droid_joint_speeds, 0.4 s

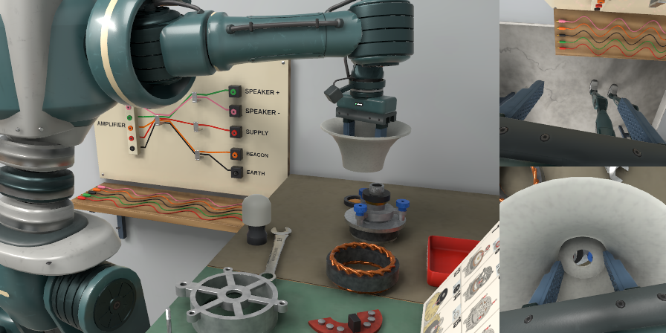R joints 102 71 -111 97 -87 80 -140, 445 -410 171, 0 0 -100, 26 97 0, 59. L joints 73 -23 60 101 103 115 110, 442 372 251, 0 0 -100, 0 -100 0, 110. Torso joints 498. Base. Camera -543 -737 481, 81 49 -31, 51 -86 -2

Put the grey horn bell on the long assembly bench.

[-0.14, -0.39, -0.24, 0.22, -0.13, -0.40, 0.62, 0.42, 0.02, 0.00, -0.01, 0.00, -0.02, 0.02, -0.01, 0.00, -0.009, 0.000, 0.000, 0.000]
